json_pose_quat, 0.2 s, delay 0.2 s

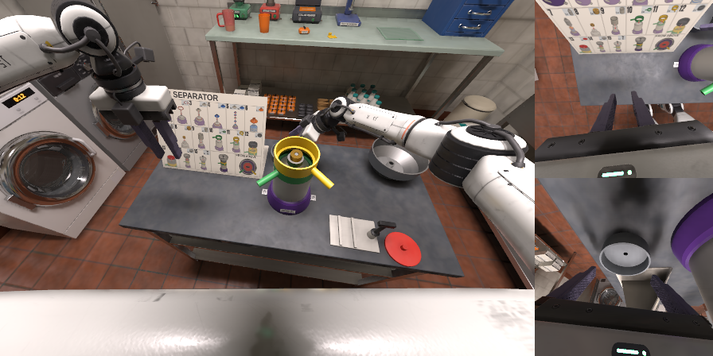R 673 -79 81, 27 55 -79, -90 44 0, 128. L 468 256 249, 1 0 -100, -3 -100 0, 35. Base. Camera 143 0 588, 58 0 -81, 0 -100 0
{"right": {"position": [0.673, -0.079, 0.081], "rotation": [0.277, -0.499, 0.803, 0.171], "gripper": 0.128}, "left": {"position": [0.468, 0.256, 0.249], "rotation": [0.002, -1.000, 0.015, -0.005], "gripper": 0.035}, "base": [0.000, 0.000, 0.000]}

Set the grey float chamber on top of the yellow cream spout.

{"right": {"position": [0.674, -0.079, 0.074], "rotation": [0.277, -0.499, 0.803, 0.170]}}
